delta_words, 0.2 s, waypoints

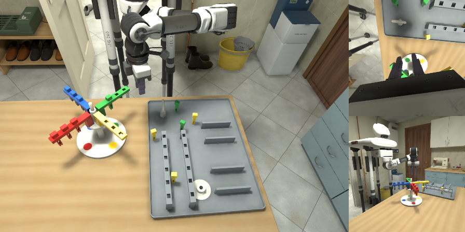R -90 552 569, 0 100 -1, 40 0 -92, 26. Base. Camera 761, 4 78 63, 100 -5 0

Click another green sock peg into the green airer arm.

R right 58 down 12 away 23 cw 17 B500500500
